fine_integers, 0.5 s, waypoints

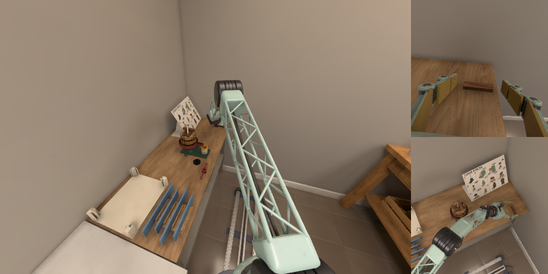R 1179 -411 886, 60 -57 -57, -69 -73 0, 120. Base. Head -20 36. Camera 63 180 1601, 76 -28 -58, -34 -94 0
117942,-41094,88595,23347,-9257,12232,11978,0,0,0,-3514,6205

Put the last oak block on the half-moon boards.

118704,-41831,87723,23265,-8818,12894,11976,16,-11,-2,-3508,6207
